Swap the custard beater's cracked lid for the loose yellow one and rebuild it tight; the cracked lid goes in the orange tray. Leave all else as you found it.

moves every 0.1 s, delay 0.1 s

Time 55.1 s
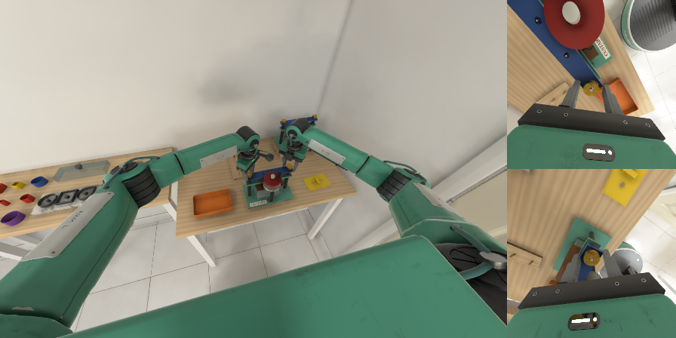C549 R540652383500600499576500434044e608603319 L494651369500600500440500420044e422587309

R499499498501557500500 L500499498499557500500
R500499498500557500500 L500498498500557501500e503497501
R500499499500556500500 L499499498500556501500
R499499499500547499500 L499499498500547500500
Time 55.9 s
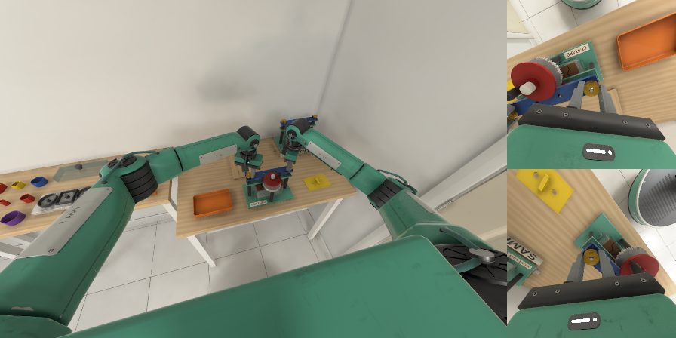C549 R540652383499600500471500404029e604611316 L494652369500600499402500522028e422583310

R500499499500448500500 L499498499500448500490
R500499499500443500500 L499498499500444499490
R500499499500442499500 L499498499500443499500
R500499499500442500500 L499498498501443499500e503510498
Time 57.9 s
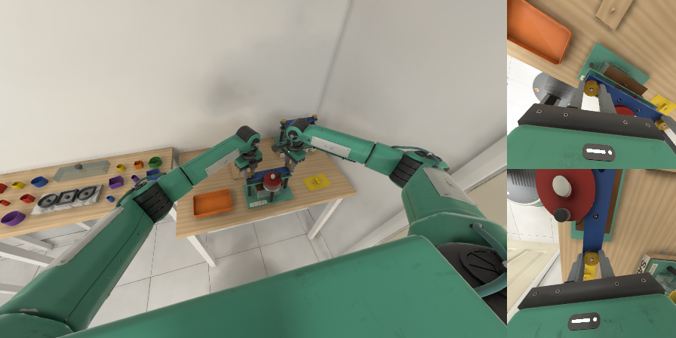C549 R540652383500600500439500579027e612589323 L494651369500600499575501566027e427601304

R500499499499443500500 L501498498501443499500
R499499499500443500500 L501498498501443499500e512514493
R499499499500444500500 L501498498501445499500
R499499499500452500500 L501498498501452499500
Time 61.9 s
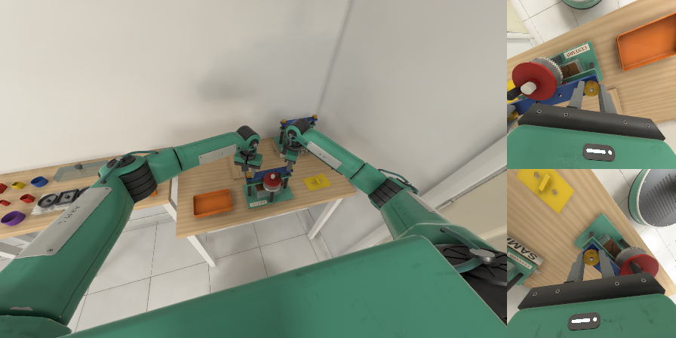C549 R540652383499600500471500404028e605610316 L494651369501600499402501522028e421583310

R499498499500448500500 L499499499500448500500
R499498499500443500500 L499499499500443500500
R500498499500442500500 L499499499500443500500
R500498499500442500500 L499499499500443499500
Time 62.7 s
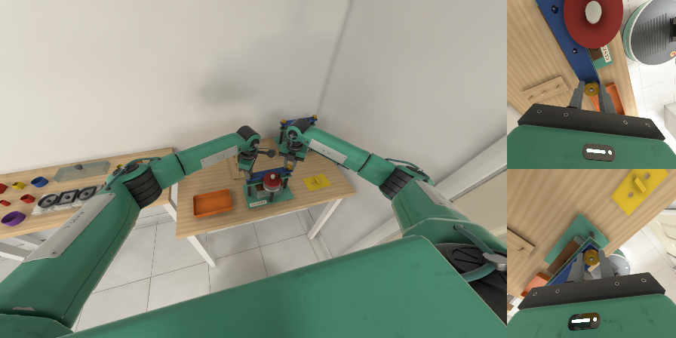C549 R540652383499600500596501472027e609601319 L494651369500600499479499402027e422588309

R499498499500443499500 L499499498501443499500
R499498499500443499500 L499499498501443499500
R499498499500443499500 L499499498501443500500
R499498499500442500500 L499499498501443500500e506513496
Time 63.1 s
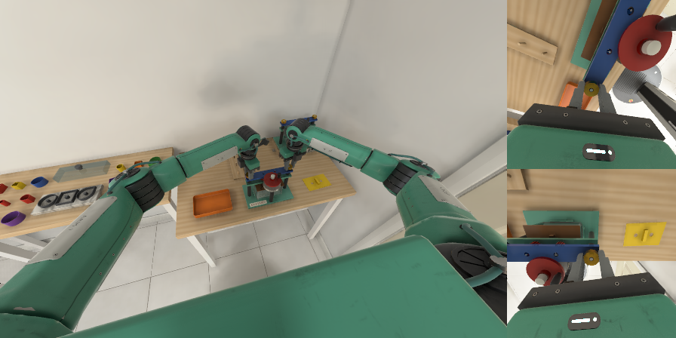C549 R540652383500600500585500552027e611596321 L494651369500600499558499419027e423591308

R499498499500442500500 L499499498501442500500
R499498499500443499500 L500499498501442500500
R499498499500443499500 L500499498501443500500
R499499499500443500500 L500499497501443500500
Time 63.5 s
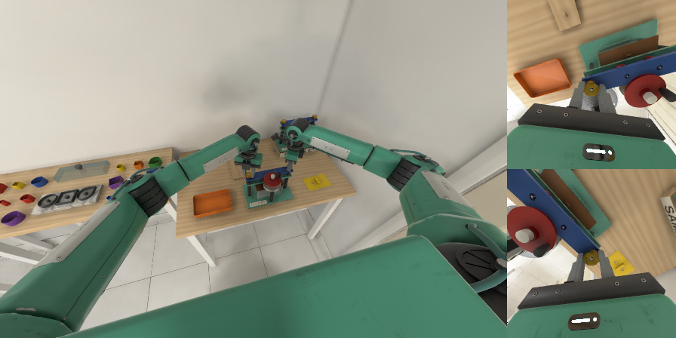C549 R540652383500600500518500598027e612592322 L493651369500600499599500489027e424596306

R499499499500443500500 L500499497501443500500
R499499499500443500500 L500499497501443499500
R499499499500443500500 L501499497500443499500e510513495
R499499498500443500500 L501499497500443499500
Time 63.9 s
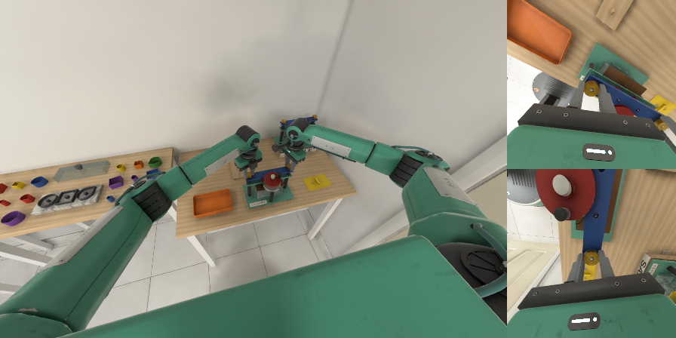C549 R540652383500600500439500579027e612589323 L493651369500600499575501567027e426600304

R499499498500443500500 L501499498500444499500
R499499498500443500500 L501499498501444499500
R499499498499444500500 L501499498501444499500
R499499498499452500500 L501499498501452499500e512512494
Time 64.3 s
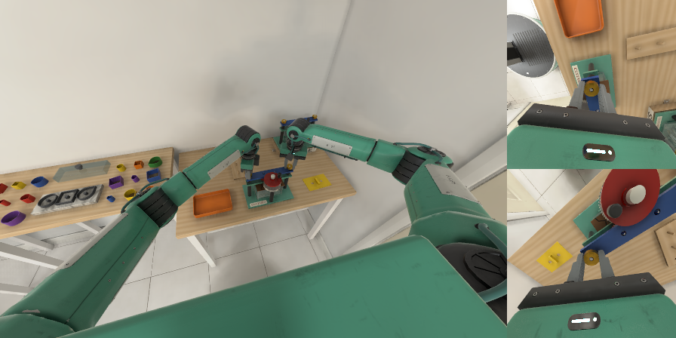C549 R540652383500600501400500508027e613586324 L493651369500600499502501600027e429605302

R499499498500463500500 L501499498501464499500
R499499498500479500500 L501499498501480499500
L501499498501493499500
hold
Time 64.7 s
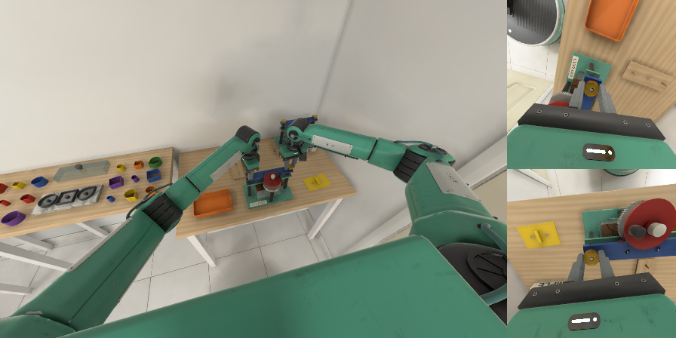C549 R540652383499600500407500464027e613585324 L493651369500600499458501591027e432609300

hold
R499499498500514500517 L501499498501514500517
R499499498500529500500 L501499498501529500500
R499498499500542500500 L500499499500543499500
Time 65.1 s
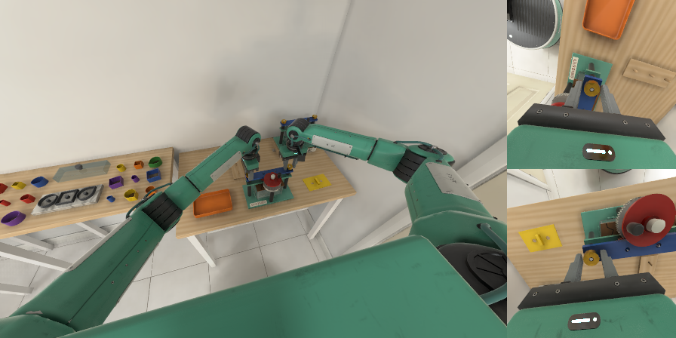C549 R540652383500600500403500477044e613585324 L494651369500600499470501595044e432609300

R500498499500551499500 L499498500500552499500
R500499499500556499500 L499499499500556500500
R499499499500557500500 L499499499500557500500
R499499499501557500500 L499499498500557500500e496489506
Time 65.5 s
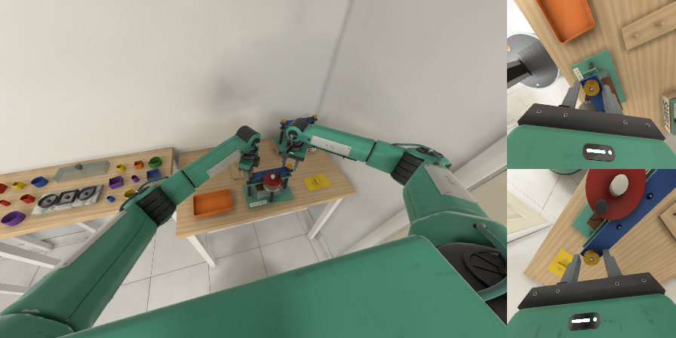C549 R540652383500600500413500549044e613587324 L494651369500600499543501590044e428604303

R500498499501557500500 L499498499500557500500
R499498498501557500500 L499499498500557500500
R499499498500557500500 L499498499500557500500
R499499499500557500500 L499499498500557500500
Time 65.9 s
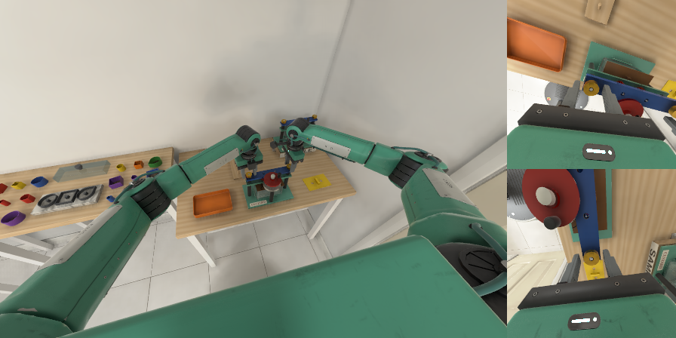C549 R540652383500600500478500598044e612590323 L494651369500600499596500528044e426599305

R500499499500557500500 L499499499500557500500
R500499499501557500500 L499499499500557500500e500492503
R499498499501558499500 L499499499500557500500
R499498498500558499500 L499499498500557500500
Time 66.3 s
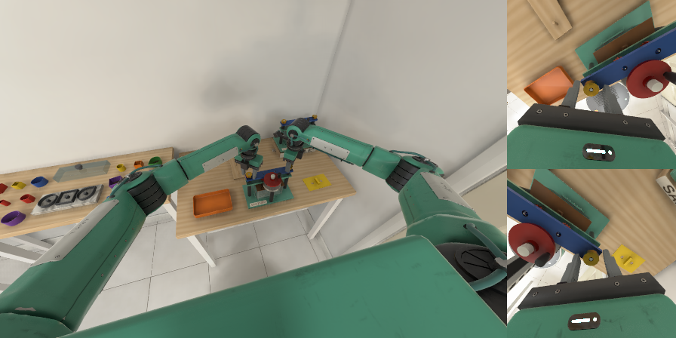C549 R540652383500600500549500587044e612593322 L494651369500600499590500457044e424594307

R499499498500557500500 L499499499500557500500
R499499499501557500500 L499499499500557500500
R499499499501557500500 L499499498500557500500
R499499499500557500500e493514497 L499498499500557500500
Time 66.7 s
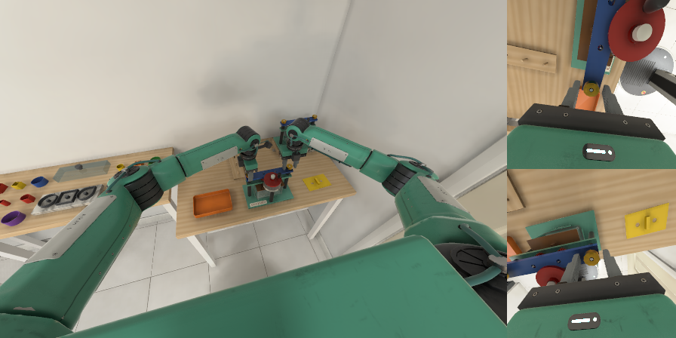C549 R540652383500600500599500512044e610597321 L494651369500600499519499402044e423590308

R499499498500557500500 L499499499500557500500
R499499498500557499500 L500499498500557500500e502496502
R499498499500557499500 L499499498500557500500
R500499499500557500500 L499499498500557500500
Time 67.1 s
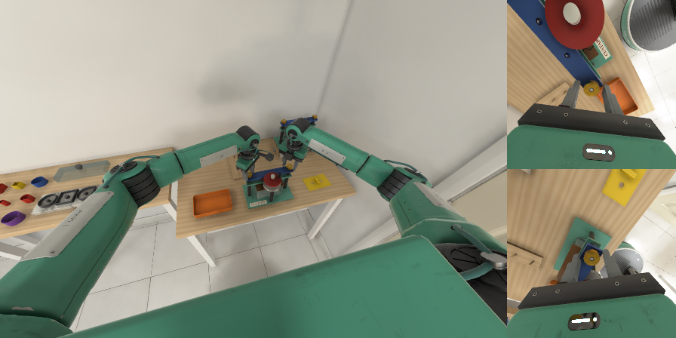C549 R540652383500600499575500434044e609602319 L494651369500600500440500420044e422587309

R500499499501557500500 L499499499500557501500
R499499498501557499500 L500499499500557501500
R499498499500555499500 L500498499500556500500
R499499499500547500500 L499499499500548500500
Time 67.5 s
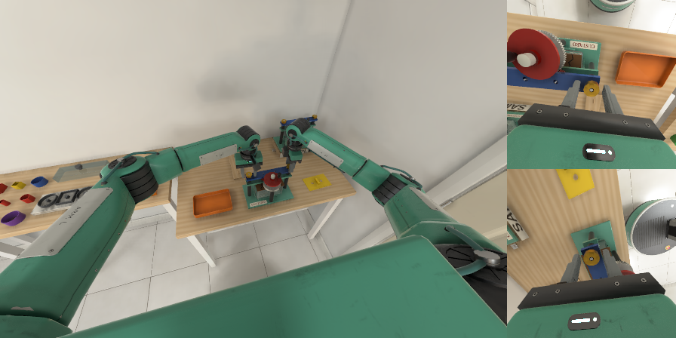C549 R540652383500600500502500400044e606607317 L494651369500600499400500491044e422583310

R499499499500534500460 L498499499500534500460
R499499498500507500460 L499499498500507500460
R500498499500480500460 L500498498500480500470e504506499
R500498499500459500500 L499498498500459500500
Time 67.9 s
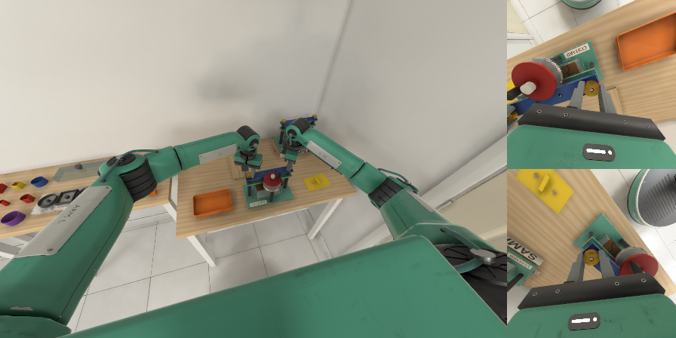C549 R540652383499600500471500404028e605610316 L494651369501600499403501522027e421582310

R500498499500448500500 L499498498500448500500
R500498499500443500500 L499498498500443500500
R500498499500442500500 L499498498500442500500
R500498499500442500500 L499498498500443499500
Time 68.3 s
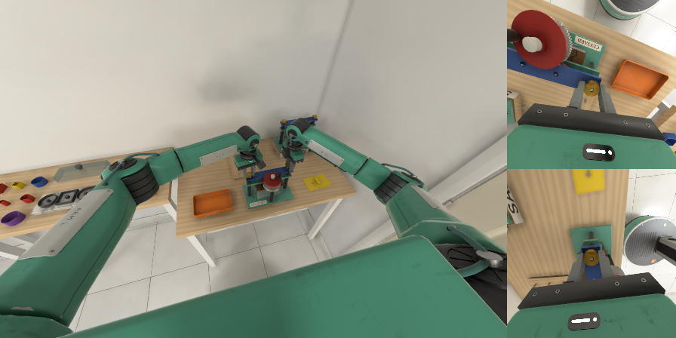C549 R540652383500600500544500410027e607605318 L494651369500600499414500450027e422585310

R500499499500442500500 L499498498500443499500
R499499499500443500500 L500498498500443500500e504510497
R499499499500443500500 L500498498501443500500
R499499499500442500500 L500498498501443499500
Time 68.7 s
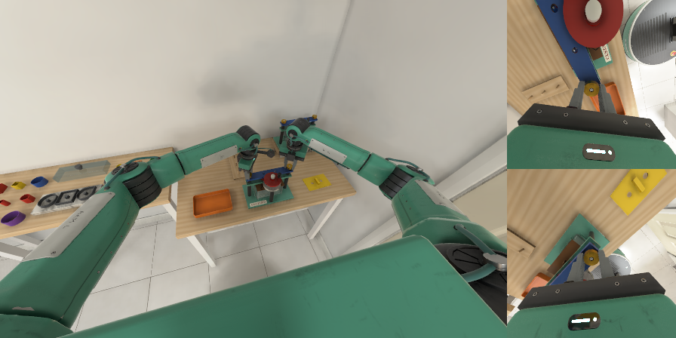C549 R540651383500600500596500472027e609600320 L494651369500600499479499402027e422587309

R499499499499442500500 L500498498501443499500
R499499499499442500500 L500498498501443499500
R499499499500442500500 L500498498501443499500
R499499499500443500500 L500498498501443499500e505512496
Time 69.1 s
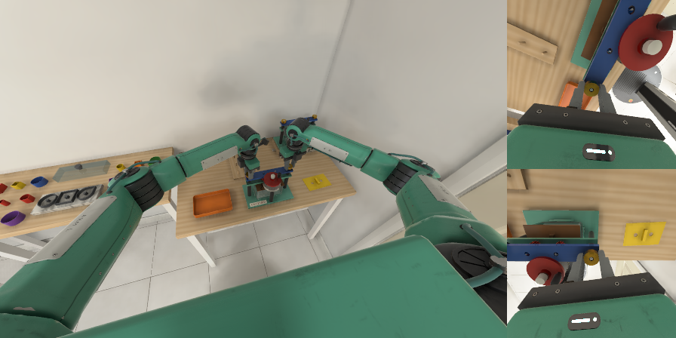C549 R540651383500600500585500552027e611596321 L494651369500600499558499419027e423591308

R499499499500443500500 L500498498501442500500
R499499499500443500500 L500498498501443500500
R499499499500443500500 L500498498501443500500
R499499499500442500500 L500498498501443500500
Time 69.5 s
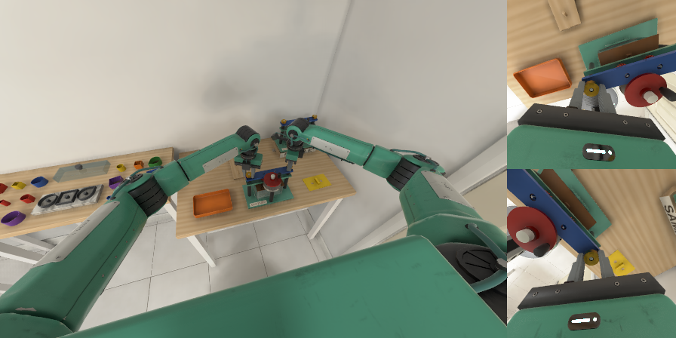C549 R540652383500600500518500598027e612592322 L494651369500600499599500489027e424596306

R499499499499443500500 L500498498501443500500
R499499499499443500500 L500498498501443500500e509513495
R499499499500443500500 L500498498501443499500
R499499498500442500500 L500498498501443499500
